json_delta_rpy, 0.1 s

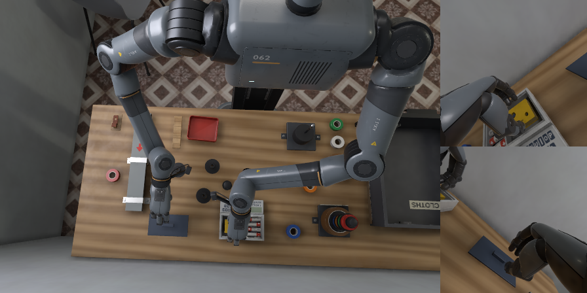R 464 -337 70, 38 -9 -92, 92 1 38, 22, tips 17 28 123, 25 66 125, 6 66 125, -13 41 67. L 499 -89 59, 0 0 -100, -100 -1 0, 45, tips 17 -16 124, 26 -78 125, 6 -77 125, -13 -40 66. Base. Camera 449 -138 1129, -22 -1 -97, -5 100 0

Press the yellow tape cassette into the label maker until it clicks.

{"left": {"grip": 0.41, "thumb": {"thumb_x": 0.0, "thumb_y": 3.6, "thumb_z": 0.0}, "ring": {"ring_x": 0.0, "ring_y": 0.0, "ring_z": 2.2}}}
